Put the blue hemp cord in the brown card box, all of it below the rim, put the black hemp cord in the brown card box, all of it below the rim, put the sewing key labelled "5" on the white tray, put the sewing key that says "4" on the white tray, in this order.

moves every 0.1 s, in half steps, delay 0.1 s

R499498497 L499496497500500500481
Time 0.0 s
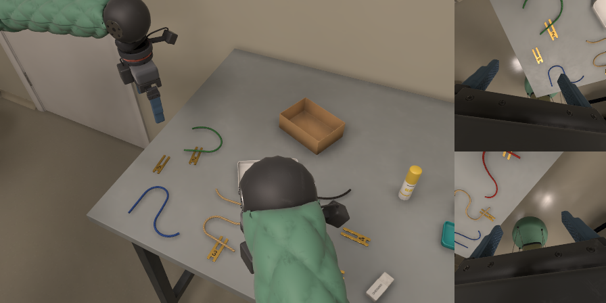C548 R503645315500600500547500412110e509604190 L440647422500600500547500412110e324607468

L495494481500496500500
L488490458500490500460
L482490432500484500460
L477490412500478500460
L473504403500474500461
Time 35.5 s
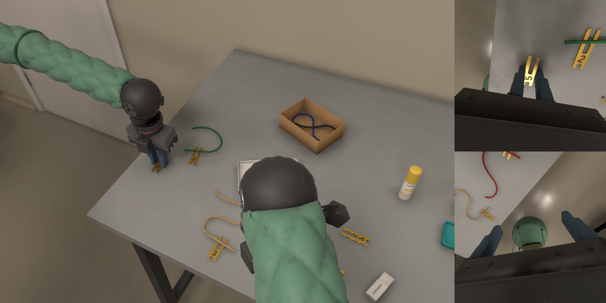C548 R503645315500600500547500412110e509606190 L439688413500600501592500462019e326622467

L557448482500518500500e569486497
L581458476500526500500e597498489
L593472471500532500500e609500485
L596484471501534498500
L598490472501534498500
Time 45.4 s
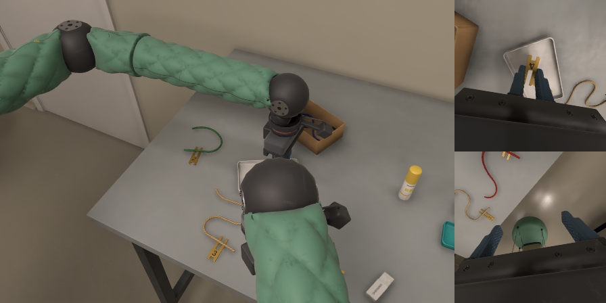C548 R504645315500600500547500412110e509605190 L516681401500600500449500414019e396619444

L500524500500500500513
hold
L497502501
hold
hold
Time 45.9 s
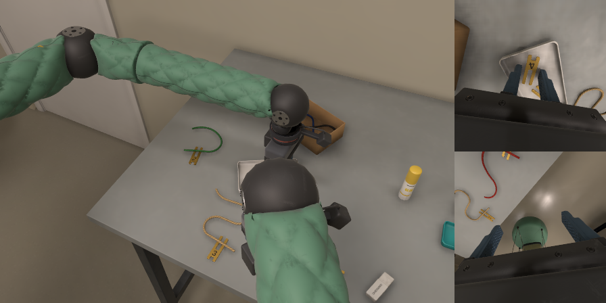C548 R504645315500600500547500412110e509605190 L516687401500600500448500414032e397622444

hold
L498472499
L498442499501500498530e509474496
L497412501
L496398500500500500540
L498396499499500502539
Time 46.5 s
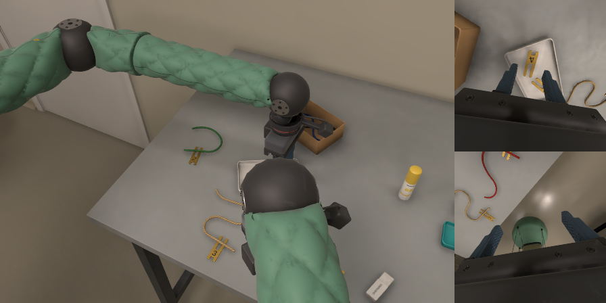C548 R504645315500600500547500412110e509606190 L516677401501600500448501414057e397616445

L498400499500500500534e514458492
L497422501500500500500
L497446501
L497472501
hold
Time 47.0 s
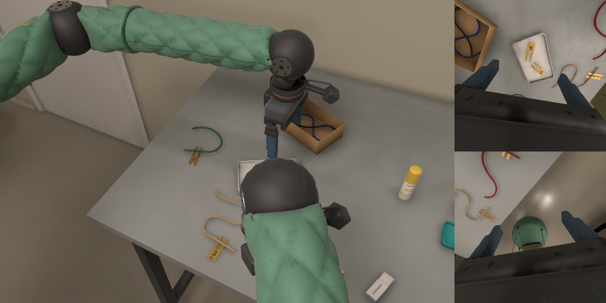C548 R504645315500600500547500412110e509606190 L516655401501600500448500414110e397607445

L497498501
hold
hold
hold
hold
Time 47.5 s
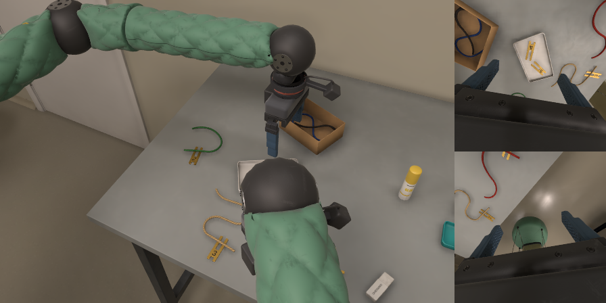C548 R504645315500600500547500412110e509606190 L516654401500600500448500414110e397606445

hold
hold
hold
hold
hold
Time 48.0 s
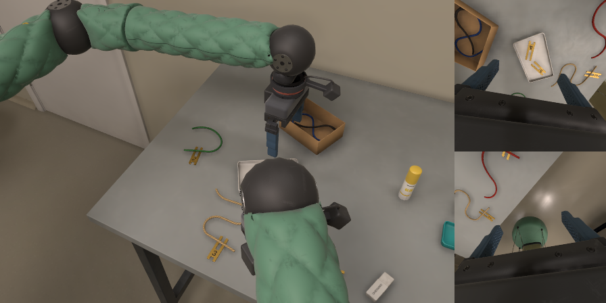C548 R504645315500600500547500412110e509606190 L516654401500600500448500414110e397606445

done
